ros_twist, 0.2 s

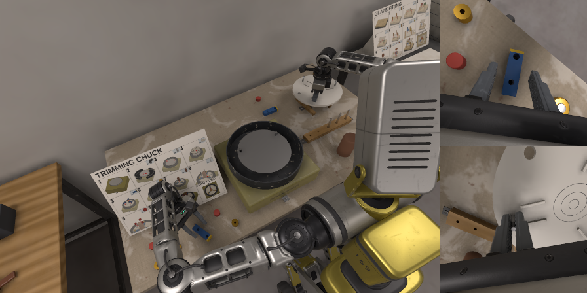R 545 -276 117, -1 1 -100, 68 -74 -1, 8. L 266 442 48, -52 -28 -81, -48 88 0, 48. Base. Camera -42 385 895, 57 -16 -80, -42 -90 -12

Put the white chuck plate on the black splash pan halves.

right_twist: {linear: {x: -0.024, y: 0.052, z: 0.156}, angular: {x: -0.02, y: 0.00, z: -0.02}}
right_gripper: {position: 0.000}
left_twist: {linear: {x: 0.000, y: 0.000, z: 0.000}, angular: {x: 0.00, y: 0.00, z: 0.00}}
left_gripper: {position: 0.048}
cmd_vel: {linear: {x: 0.000, y: 0.000}, angular: {z: 0.00}}
